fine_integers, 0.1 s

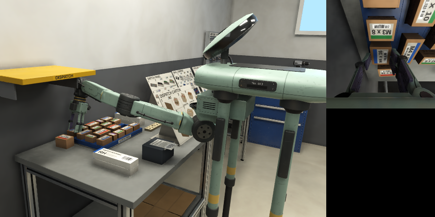R 897 152 63, 0 31 -95, -100 0 0, 47. Base. Camera -152 1085 553, 46 -85 -26, -87 -49 4
89736,15152,6331,-20466,20525,3273,4735,0,0,0

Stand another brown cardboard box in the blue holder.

89725,15144,6146,-20467,20526,3274,5754,0,4,1
